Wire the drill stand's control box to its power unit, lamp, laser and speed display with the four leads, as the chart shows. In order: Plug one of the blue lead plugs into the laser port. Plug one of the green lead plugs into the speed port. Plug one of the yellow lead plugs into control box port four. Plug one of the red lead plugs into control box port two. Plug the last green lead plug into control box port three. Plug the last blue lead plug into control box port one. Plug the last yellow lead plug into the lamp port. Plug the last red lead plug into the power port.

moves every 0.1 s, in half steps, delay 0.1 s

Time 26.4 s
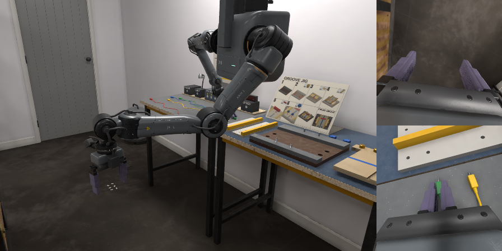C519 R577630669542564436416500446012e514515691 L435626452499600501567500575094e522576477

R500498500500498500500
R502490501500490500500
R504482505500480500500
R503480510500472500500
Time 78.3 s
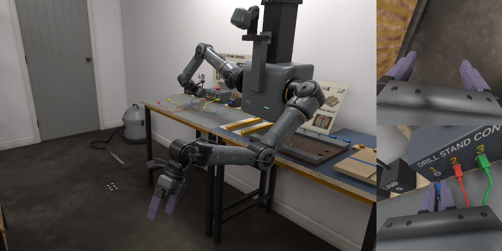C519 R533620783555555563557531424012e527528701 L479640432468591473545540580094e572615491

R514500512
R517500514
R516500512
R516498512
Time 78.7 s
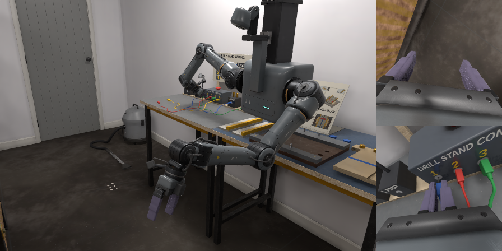C519 R536620786555555563557531424012e528528701 L479640432468591473545540580094e572615491

R518498511
R520496513
R521496515
R521496515
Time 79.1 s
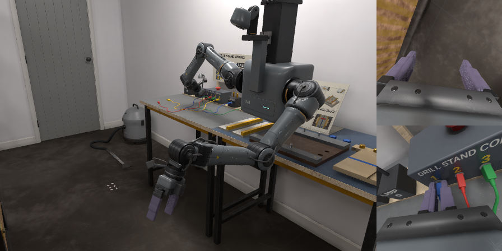C519 R537620787554556563557531424012e529527701 L479640431468591473544540580094e572615491

R516496510e493502498
R505498503
R498500499
R498500499
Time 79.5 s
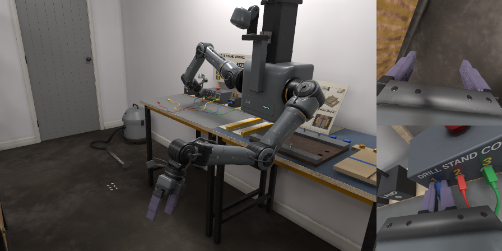C519 R538620787554555563557531424012e528528701 L479640432468591473545540580094e572615491

R498500499
hold
hold
R499500498500500500516
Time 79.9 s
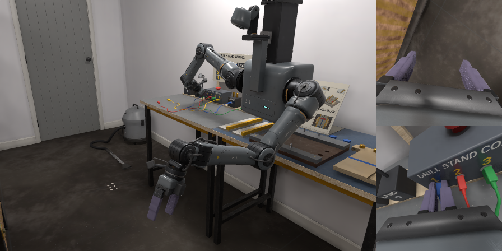C519 R538621787555554563557531424012e527528701 L479640432468591473545540580094e572615491

hold
hold
hold
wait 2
R498498499
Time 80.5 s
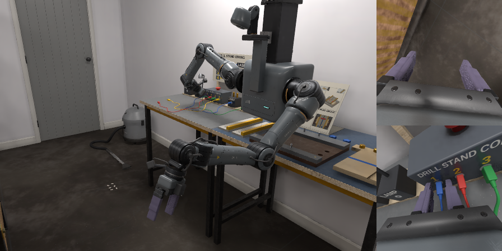C519 R538621787555555563557531424028e527528701 L479640432468591473545540580094e572615491

R488490493500496500500
R477482486500492500500
R468482484499482496500
R463486488498472492500
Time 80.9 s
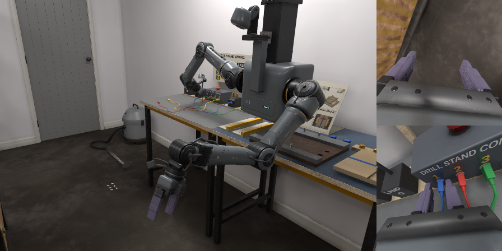C519 R534618785552554566561531427028e527524699 L479640432468591473545540580094e572615491

R459488489498468492500
R456488492498466494500
R451490496498464494500
R447492497498464492500
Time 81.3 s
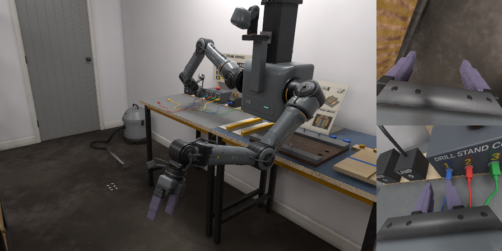C519 R525615783537553576579526444028e528518696 L479640432468591473545540580094e572615491

R443496498498466492500
R442498501498466492500
R440498503498464492500
R439500504496464493500
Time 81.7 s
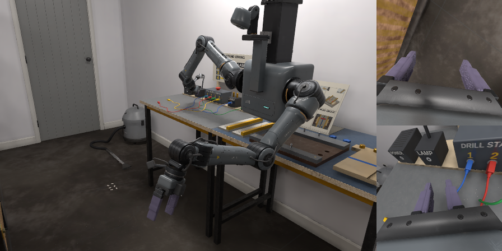C519 R512614783519552583592519467028e527516693 L479640432468591473545540580094e572615491

R439502504496464493500
R439502506498464494500
R439504506498466494500
R439504506498466492500
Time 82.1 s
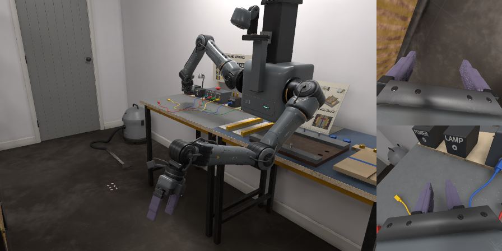C519 R499615784499554584599514493028e527515692 L479640432468591473545540580094e572615491

R440506508498464492500e493502496
R440506510496464495500e493506498
R442508509496464495500
R446508508498464492500
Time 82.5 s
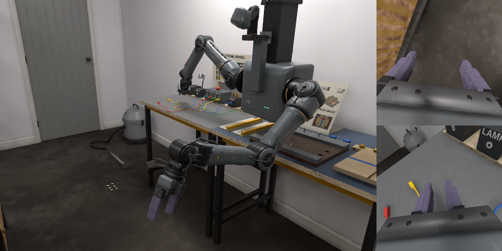C519 R485616785480556580598508519028e526516692 L479640432468591473545540580094e572615491

R448508507498464492500
R450506509498464492500
R457508509498464494500
R461508508498466494500
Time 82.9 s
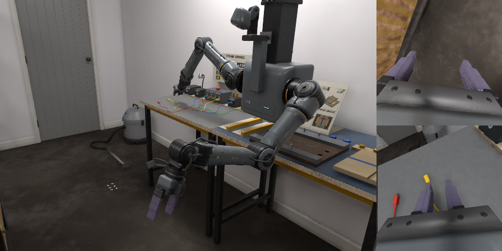C519 R474618787462559571589503545028e525520694 L479640432468591473545540580094e572615491

R466506506496466495500
R473506506496470495500
R485504505499482496500
hold
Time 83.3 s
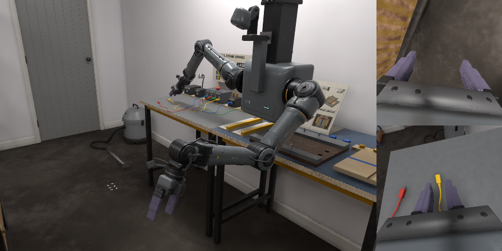C519 R467619789450562560577500564028e525524697 L479640432468591473545540580094e572615491

hold
R489510512
R476524526
R474536531
